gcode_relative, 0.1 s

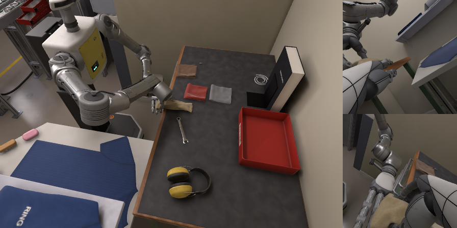R 550 -118 941, -7 0 -100, 2 100 0, 43, tips 14 21 134, 25 81 135, 7 82 136, -12 82 131. L 490 -104 821, 15 -62 -77, -18 75 -64, 39, tips 30 -105 101, 29 -155 105, 5 -166 110, -19 -156 106. Base. Camera 748 -877 1820, -12 61 -78, 98 19 -1

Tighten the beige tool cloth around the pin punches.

T1 G91 G1 X0.0 Y0.0 Z0.0 A0.0 B0.0 C0.0 S28.2
T2 G91 G1 X0.0 Y0.0 Z0.0 A0.0 B0.0 C0.0 S39.8
T2 M100 (ring) 0.6 -0.3 -1.2
